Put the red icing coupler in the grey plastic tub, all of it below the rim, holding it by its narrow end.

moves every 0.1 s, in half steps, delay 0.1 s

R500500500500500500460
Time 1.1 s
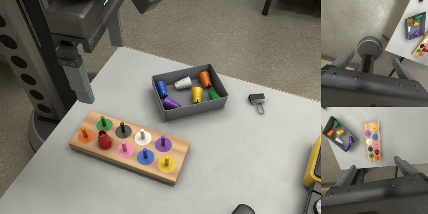C552 R475579329500600500473500404110e418485320 L496558434500600500473500404110e484461495

R496512501499496498460
R487532501500492494460
R478554498499488489460
R472572496497484487460
R471582498497482487461
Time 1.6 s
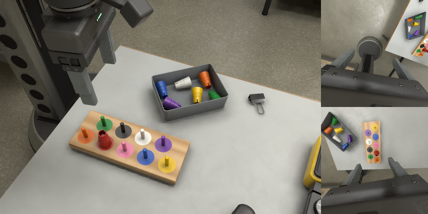C552 R472589329506600499481500402063e413492315 L496558434500600500473500404110e484461495

R475586499497482487500
R484582500497484487500
R487576501499484487500
R494562500499486487500
R496548501499488489500
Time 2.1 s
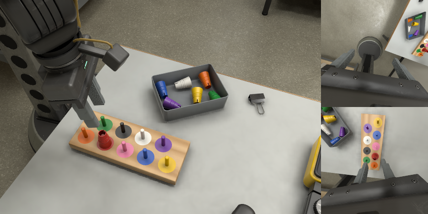C552 R468608328517598500495501400038e408508307 L496558434500600500473500404110e484461495

R500530500498492493500
R502516501499496496500
hold
hold
hold
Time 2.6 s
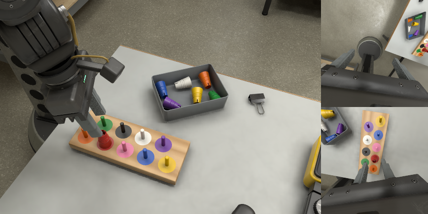C552 R468613328521598500499500400038e407512305 L496558434500600500473500404110e484461495

R500504500
R499520502
R499538502
R499546502
R500542500
R500530500
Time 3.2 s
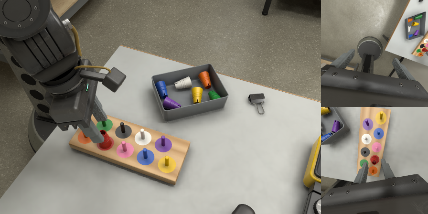C552 R468620329521598500499500400038e411516304 L496558434500600500473500404110e484461495

R499520502
R499510502
hold
hold
hold
R500498500500500500462
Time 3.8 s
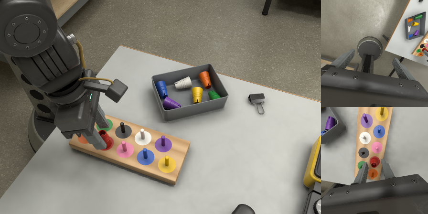C552 R468624329521598500499500400038e412517304 L496558434500600500473500404110e484461495

hold
hold
hold
hold
hold
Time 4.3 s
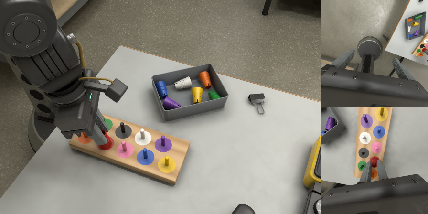C552 R468624329521598500499500400018e412517304 L496558434500600500473500404110e484461495

R499492502
R499478502
R500458500
R500438500
R510426509
R527420522502500499500
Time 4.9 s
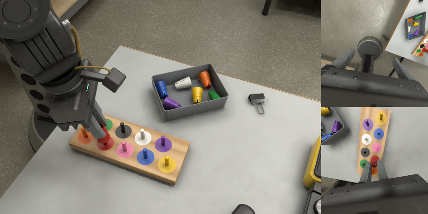C552 R468614329521598500499500400018e408511305 L496558434500600500473500404110e484461495

R550432537506500500500
R566458552506500500500
R578484562506500500500
R585496566507500498500
R585502566507500498500
